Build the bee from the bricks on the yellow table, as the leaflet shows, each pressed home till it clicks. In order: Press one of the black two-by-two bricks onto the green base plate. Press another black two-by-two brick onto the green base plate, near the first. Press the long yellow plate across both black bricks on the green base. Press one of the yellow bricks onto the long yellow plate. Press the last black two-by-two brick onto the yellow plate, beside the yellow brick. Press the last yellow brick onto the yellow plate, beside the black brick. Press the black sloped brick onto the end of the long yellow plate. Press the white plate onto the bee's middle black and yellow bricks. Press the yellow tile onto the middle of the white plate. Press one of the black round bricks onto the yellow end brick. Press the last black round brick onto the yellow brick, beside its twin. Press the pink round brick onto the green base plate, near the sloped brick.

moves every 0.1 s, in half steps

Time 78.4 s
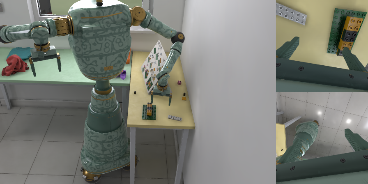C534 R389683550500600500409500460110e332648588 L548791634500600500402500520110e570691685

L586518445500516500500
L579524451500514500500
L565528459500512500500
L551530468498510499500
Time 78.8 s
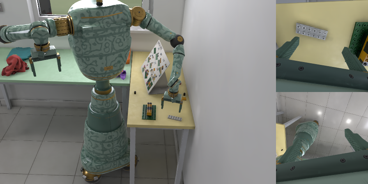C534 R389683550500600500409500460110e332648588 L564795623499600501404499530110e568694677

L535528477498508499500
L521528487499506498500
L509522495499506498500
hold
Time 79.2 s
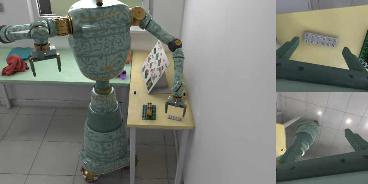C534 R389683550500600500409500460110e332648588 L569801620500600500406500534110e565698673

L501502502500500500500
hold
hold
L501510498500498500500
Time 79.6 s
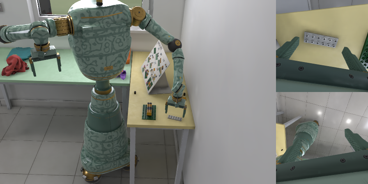C534 R389683550500600500409500460110e332648588 L570801620500600500406500534110e565698673

L505520496
L504528499500496500500
L502528499
L500522500
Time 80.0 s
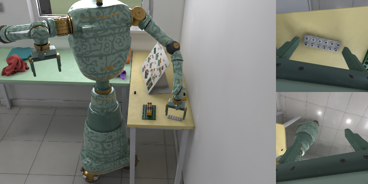C534 R389683550500600500409500460110e332648588 L570807619500600500405500532110e561702670

L501516502
L498508501
L498504501
L500500500
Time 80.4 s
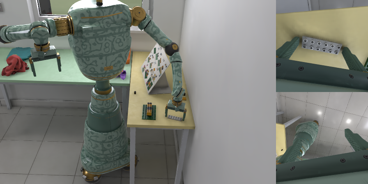C534 R389683550500600500409500460110e332648588 L570809619500600500405500532110e560703669

hold
L500498500500500500460
L500498500500500500460
L500500500500500500460
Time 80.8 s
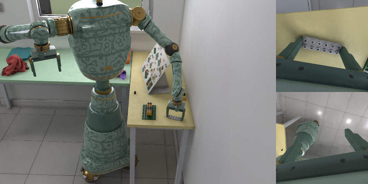C534 R389683550500600500409500460110e332648588 L570809619500600500405500532095e560703669

L501500502500500500490
L501498502500500500490
L499488502500498500490
L496476501
L485464505500496500500e526472515
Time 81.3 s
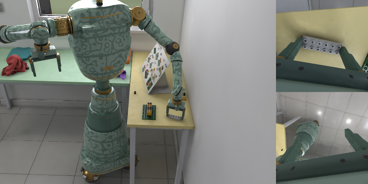C534 R389683550500600500409500460110e332648588 L570807620500600500405500531094e561702670

L470456511500492500500e532466522
L449452518500490500500
L434452524500488500500
L421454530500486500500
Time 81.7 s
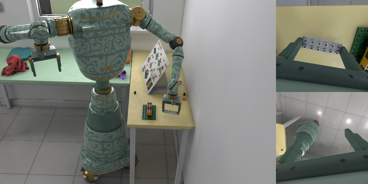C534 R389683550500600500409500460110e332648588 L561797623501600500403501525094e568695676

L413460531501486502500
L407468532501486502500
L410476534500486500500
L418486531500488500500
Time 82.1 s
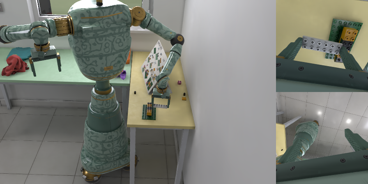C534 R389683550500600500409500460110e332648588 L542790630501600499401501515094e569693681

L425496527501490502500
L437506521501492502500
L451512517500492500500
L470518511500494500500
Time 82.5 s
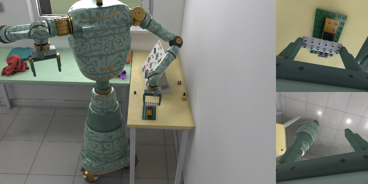C534 R389683550500600500409500460110e332648588 L529791634500600500400500508094e567697681

L483518507
L495512504
hold
L500500500
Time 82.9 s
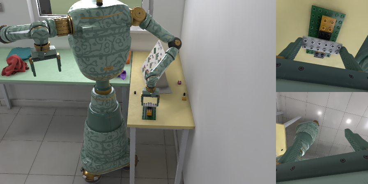C534 R389683550500600500409500460110e332648588 L527793635500600500400500507094e566699681

L500500500500498500500
hold
hold
L498502501
L496504499
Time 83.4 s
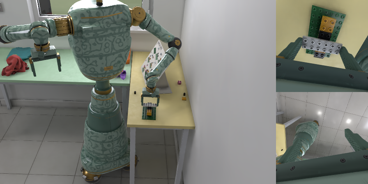C534 R389683550500600500409500460110e332648588 L527794635500600500400500506094e566699681

L498504499
L500504500
L501506502
L500506500
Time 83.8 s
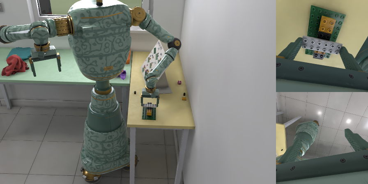C534 R389683550500600500409500460110e332648588 L527795635500600500400500506094e565700680

L500506500
L500506500
L500510500
L500514500
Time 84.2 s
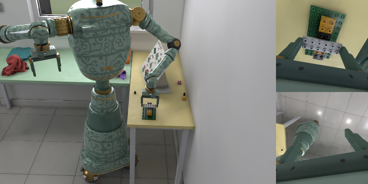C534 R389683550500600500409500460110e332648588 L527796635500600500400500506094e565701680

L500516500
L501516502
L501518502500500500500
L501516502
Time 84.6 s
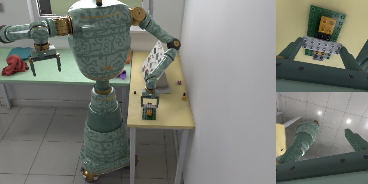C534 R389683550500600500409500460110e332648588 L527796635500600500400500506095e564701680

L501508502
L501502502
L500500500
hold
hold
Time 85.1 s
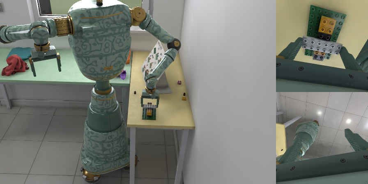C534 R389683550500600500409500460110e332648588 L527796635500600500400500506095e564701680

L500500500500500500512
hold
hold
hold
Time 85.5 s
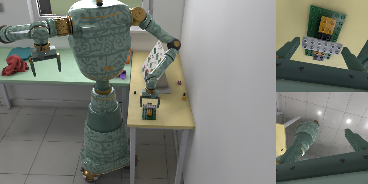C534 R389683550500600500409500460110e332648588 L527796635500600500400500506107e564701680

L499492502
L500480500
L510470505500492500500
L530464516498478501500
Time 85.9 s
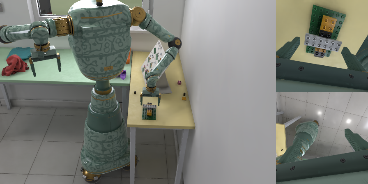C534 R389683550500600500409500460110e332648588 L527793635500600500400500504107e566699681

L552470532496462499460
L575480546494450500460
L589490552493444498460
L595498559493440498477
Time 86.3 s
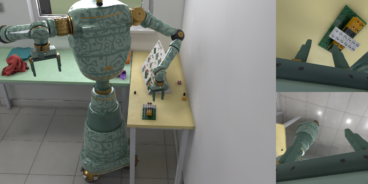C534 R389683550500600500409500460110e332648588 L544788645502600495406500467043e571690694

L595502559493440496500e515452556
L597506558493440496500
L597510558494440495500
L596512561494438494500
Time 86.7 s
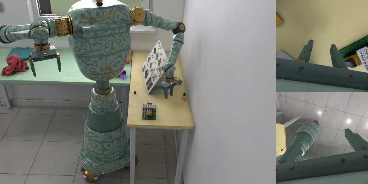C534 R389683550500600500409500460110e332648588 L564790657507599492429499430043e573682705

L596514561496438493500
L595518559496440493500
L590522554498444492500
L583522552498448492500
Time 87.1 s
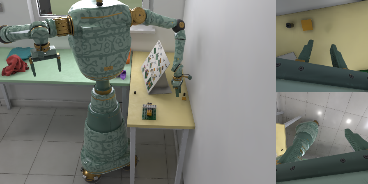C534 R389683550500600500409500460110e332648588 L583794669515599494465500406043e573679709

L570524543498454492500
L555526536498462494500
L539526526501472496500
L524522516501480496500
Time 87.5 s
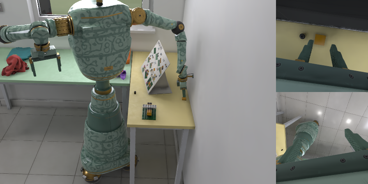C534 R389683550500600500409500460110e332648588 L594799675519598498490500401043e572682709

L511516507501488498500
L503508503500494500500
hold
hold
hold
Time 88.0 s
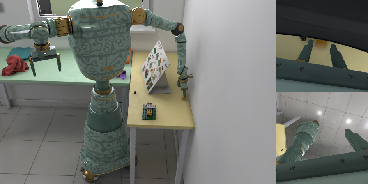C534 R389683550500600500409500460110e332648588 L595801676520598499494500400043e572684708

L500510500
L500522500
L500528500500502500500
L501526502
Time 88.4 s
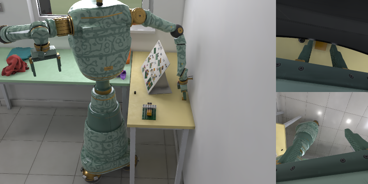C534 R389683550500600500409500460110e332648588 L595805676520598499493500400043e571687707

L500522500
L500516500
hold
L501502502
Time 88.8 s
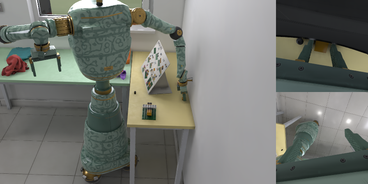C534 R389683550500600500409500460110e332648588 L595808676520598499493500400043e570690705

hold
L500500500500500500460
L498500501500500500460
L500500500500500500469
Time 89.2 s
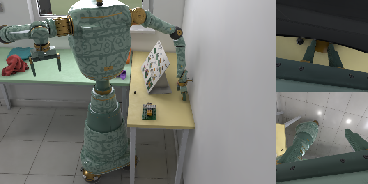C534 R389683550500600500409500460110e332648588 L595808676520598499493500400030e570690705

hold
L500498500
L500486500e506484500
L498470501
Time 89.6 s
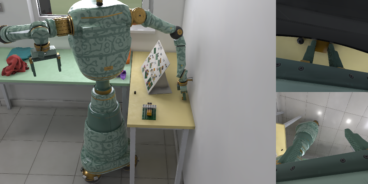C534 R389683550500600500409500460110e332648588 L595807676520598499493500400030e570689705

L489454493
L474444485
L448446468
L425456454
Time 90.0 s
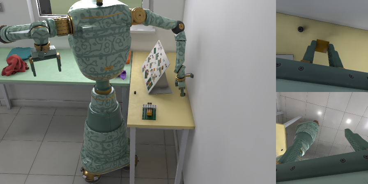C534 R389683550500600500409500460110e332648588 L587796672520598499493500400030e573681709

L410466444
L405470441
L400476439
L402480440
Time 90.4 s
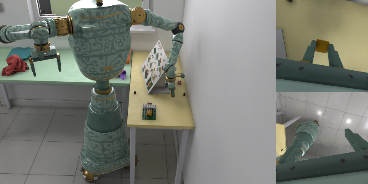C534 R389683550500600500409500460110e332648588 L568790660520598499493500400030e572683707

L402484440e493536464
L402486440
L402488440
L400492441
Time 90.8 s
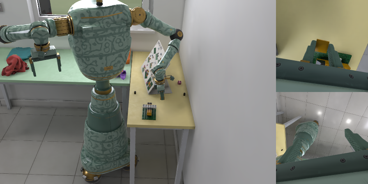C534 R389683550500600500409500460110e332648588 L547787647519598499493500400030e570692699

L408496445498500499500
L416502450
L429508459e470544451
L444514467
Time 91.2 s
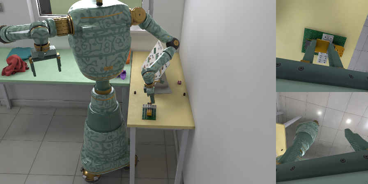C534 R389683550500600500409500460110e332648588 L531788638520598498493499400030e563703688

L464518478
L479518487
L491512497
hold
